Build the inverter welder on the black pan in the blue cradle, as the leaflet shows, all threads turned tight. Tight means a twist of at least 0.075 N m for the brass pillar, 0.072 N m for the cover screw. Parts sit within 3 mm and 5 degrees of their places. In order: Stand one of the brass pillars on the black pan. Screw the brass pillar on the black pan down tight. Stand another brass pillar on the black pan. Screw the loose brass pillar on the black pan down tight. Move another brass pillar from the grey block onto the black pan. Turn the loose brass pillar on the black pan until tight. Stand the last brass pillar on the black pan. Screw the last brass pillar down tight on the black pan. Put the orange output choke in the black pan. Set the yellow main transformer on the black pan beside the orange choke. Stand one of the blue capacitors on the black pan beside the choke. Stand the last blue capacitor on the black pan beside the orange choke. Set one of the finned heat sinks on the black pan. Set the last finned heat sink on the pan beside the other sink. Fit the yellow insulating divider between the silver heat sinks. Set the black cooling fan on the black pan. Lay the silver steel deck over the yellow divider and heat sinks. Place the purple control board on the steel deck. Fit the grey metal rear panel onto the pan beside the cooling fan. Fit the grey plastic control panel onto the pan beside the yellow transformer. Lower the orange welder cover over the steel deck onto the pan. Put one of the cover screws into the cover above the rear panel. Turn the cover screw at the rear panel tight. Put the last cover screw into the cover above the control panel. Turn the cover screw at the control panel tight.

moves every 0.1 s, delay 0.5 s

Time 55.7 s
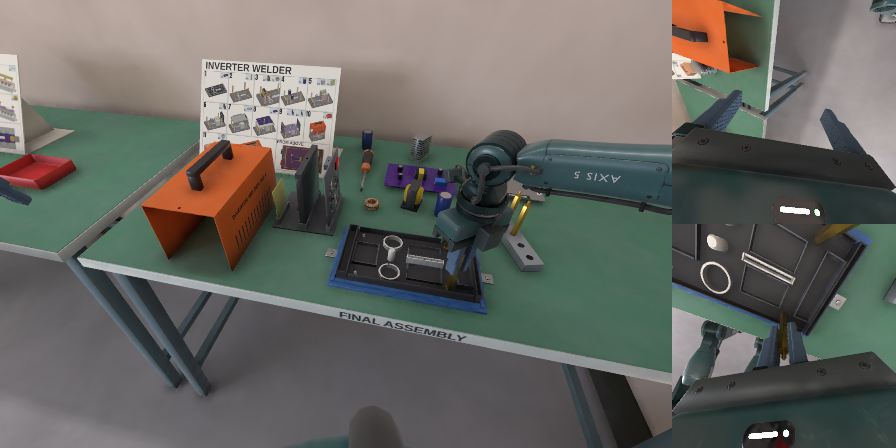C541 R554606342500600499598500519012e603533290 L406559311506590543473543414110e366550236 E506541

R500500500500558499500
R500500500500557499500
R500500500499558499500e497494501
R500500500499554499508
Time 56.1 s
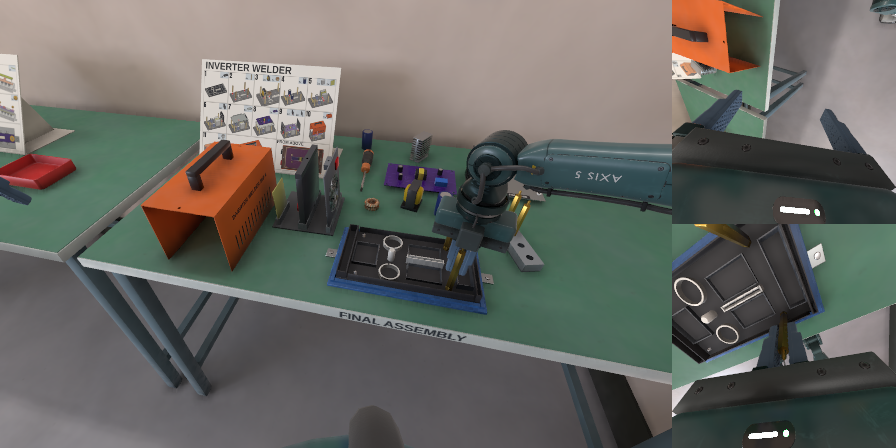C541 R554606342499600499578500437012e603532290 L406559311506590543473543414110e366550236 E506541

R500500500499533499500
R500500500500512500500
R500500500500502500500
R500500500500496500500
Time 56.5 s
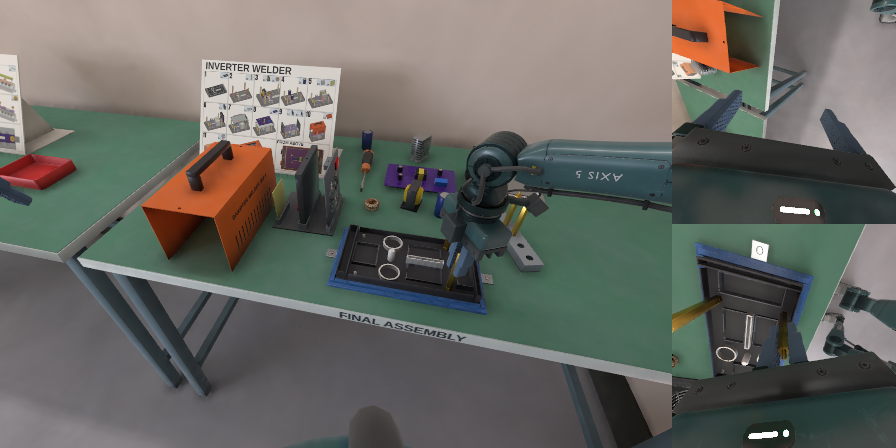C541 R553607342499600500502500400012e603530290 L406559311506590543473543414110e366550236 E506541

R500500500500476500500
R501500500500454500500
R501500500500444500500
R500500500500442500500
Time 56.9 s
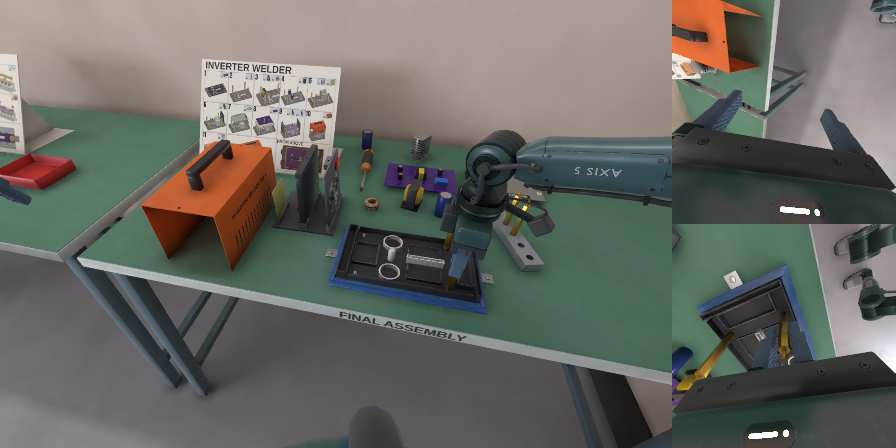C541 R553606342499600499461499408020e602529290 L406559311506590543473543414110e366550236 E506541

R499500500500442501500e500500500
R500500500500442501500
R500500500500443500500
R500501500500443500500
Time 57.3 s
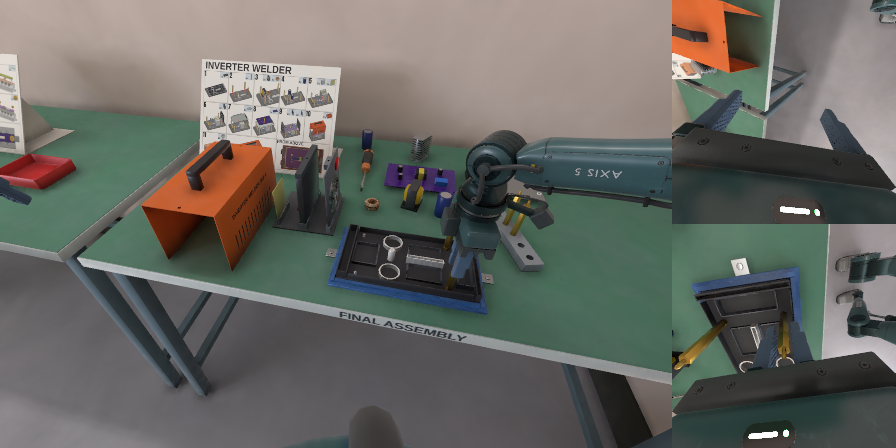C541 R554606342500600499507499400020e603531290 L406559311506590543473543414110e366550236 E506541

R500500500500442501500
R500500500500442501500
R500500500500442500500
R500500500500442500500e500501500
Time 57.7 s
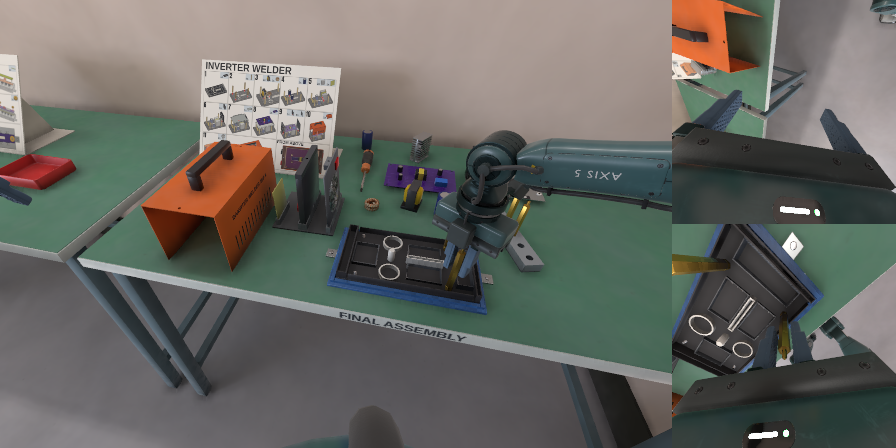C541 R554607342499600499574500433020e603532290 L406559311506590543473543414110e366550236 E506541

R500500500500443501500
R500500500500442501500
R500500500500442501500
R500500500500443500500e500500500
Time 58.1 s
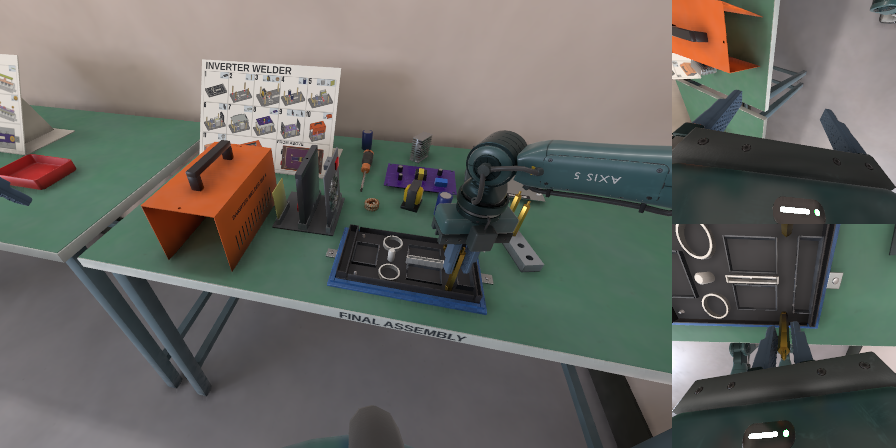C541 R553607342500600499597501524020e604534290 L406559311506590543473543414110e366550236 E506541

R500500500500443500500
R500500500500442501500
R500500500500442501500
R500500500500442500500
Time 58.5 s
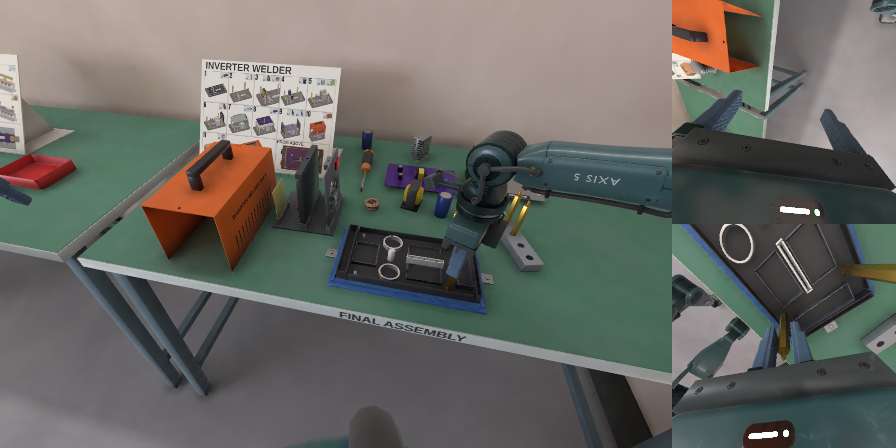C541 R553607342500600499543501590020e604535289 L406559311506590543473543414110e366550236 E506541

R500500500500442500500e500500500
R500500500500442501500
R500500500500443501500
R500501500500446500500
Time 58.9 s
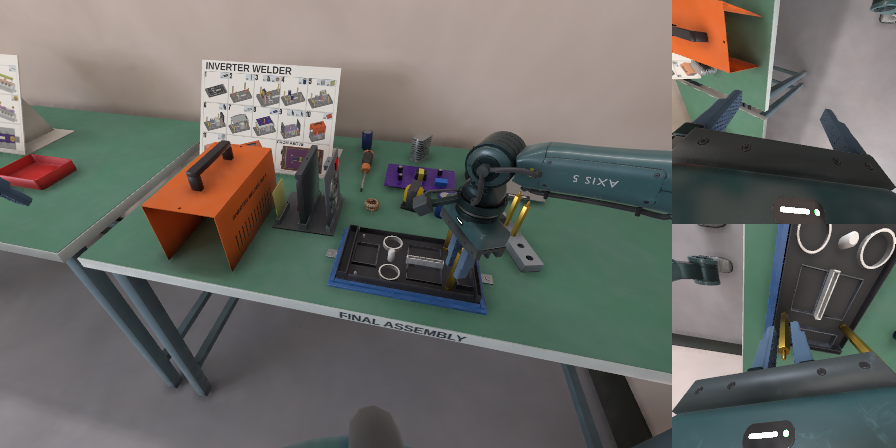C541 R553607342499600499459501591020e604536289 L406559311506590543473543414110e366550236 E506541

R500500500500466500500
hold
hold
hold
